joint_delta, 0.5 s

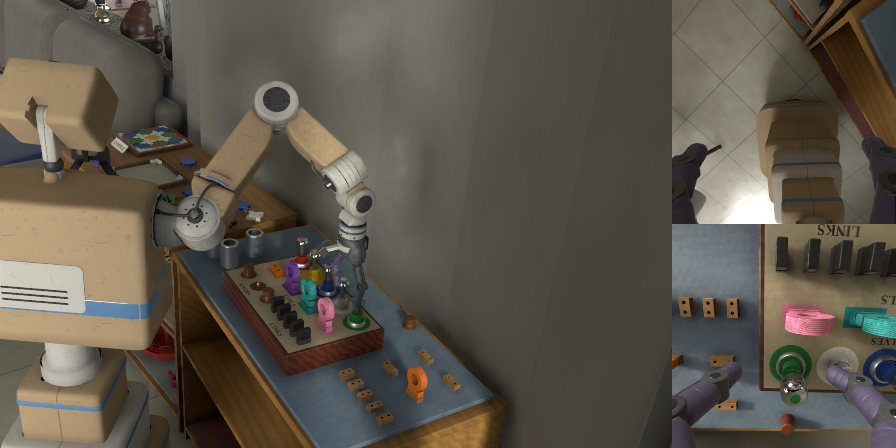R joints 139 20 94 118 51 27 93, 165 -586 180, 1 1 -100, 85 53 2, 70, tips 0 -44 146, 0 43 146. L joints 132 -2 -113 80 -73 42 -99, 404 69 254, 0 0 -100, 0 -100 0, 126, tips 0 75 146, 0 -74 147. Torso joints 395. Base. Camera -1255 -582 1079, 89 2 -46, 5 -100 6

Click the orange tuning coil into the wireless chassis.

R532697430329507516436501t500499500i500500501 L500501499500500500499500 B500500500
